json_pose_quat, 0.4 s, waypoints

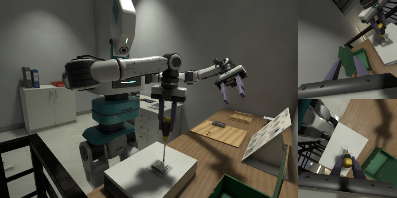R 460 -56 1050, 0 0 -100, 92 38 0, 33. L 639 141 1184, 39 -78 -48, -81 -5 -58, 50. Base. Camera 784 -521 1296, -66 72 -23, 73 68 4
{"right": {"position": [0.460, -0.056, 1.050], "rotation": [0.001, -0.555, -0.832, 0.000], "gripper": 0.033}, "left": {"position": [0.639, 0.141, 1.184], "rotation": [0.098, 0.523, -0.684, 0.499], "gripper": 0.050}, "base": [0.000, 0.000, 0.000]}

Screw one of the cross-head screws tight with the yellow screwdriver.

{"right": {"position": [0.461, -0.054, 1.050], "rotation": [0.001, -0.109, -0.994, 0.000], "gripper": 0.023}}
